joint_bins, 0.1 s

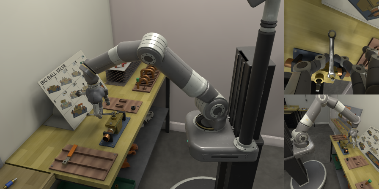R joints -16 38 -42 93 3 70 40, 611 -162 87, -5 -8 -100, 0 -100 8, 7, tips 0 -17 175, 30 95 176, 0 13 177, -30 94 176. Torso joints 666. Base. Camera 306 1044 932, 5 -85 -52, -100 -3 -4

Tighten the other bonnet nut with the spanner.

128 127 127 130 128 127 127 0 128 128 128 128 128 128 128 128 128 128 128 128 128 128 128 128
